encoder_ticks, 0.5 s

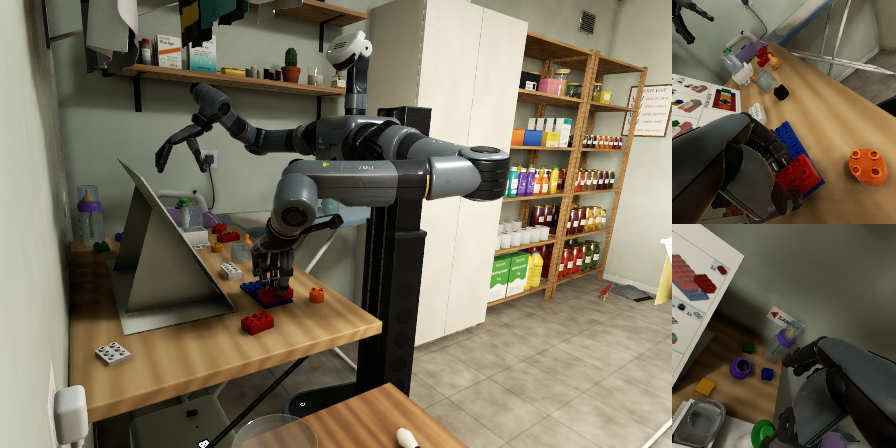R joints 53 68 -27 114 -116 91 -133, 531 -164 221, 0 0 -100, 100 0 0, 96, tips 17 -13 122, 29 106 124, 6 107 125, -18 107 121. L joints -38 78 27 127 112 -67 -63, 355 358 34, 1 0 -100, -24 97 0, 25, tips 17 -24 123, 25 -66 125, 6 -65 125, -14 -43 56. Torso joints 673. Base. Camera 513 1093 347, -35 -91 -23, -94 35 5
2654,2824,1742,3348,726,3079,538,96,17,-13,122,29,106,124,6,107,125,-18,107,121,1618,2939,2360,3492,3325,1283,1327,25,17,-24,123,25,-66,125,6,-65,125,-14,-43,56,673,0,0,2048

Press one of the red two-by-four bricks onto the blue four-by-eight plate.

2661,2816,1736,3341,722,3081,536,96,17,-13,122,29,106,124,6,107,125,-18,107,121,1639,2942,2308,3476,3315,1305,1310,11,21,-57,111,24,-48,119,6,-48,117,-13,-43,57,673,0,0,2048
